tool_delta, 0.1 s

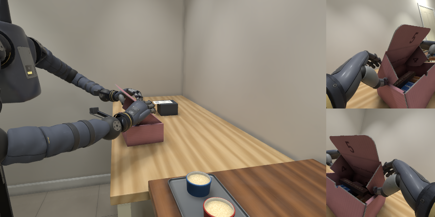R -85 232 809, 20 52 83, 53 -77 36, 50, tips 16 15 125, 21 80 126, 4 79 126, -13 79 121, -27 80 110. L -149 234 1026, 60 53 -60, -65 76 2, 47, tips 16 -16 124, 21 -79 126, 4 -78 125, -13 -79 122, -27 -81 109. Base. Camera 357, 0 25 97, 100 0 0

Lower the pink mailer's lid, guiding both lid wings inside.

R500497501500500500485t500501500i500494499m500499499l500500500 L501501500500500500499t500500500i500500500m500500500r500500500l500500500 B500500500
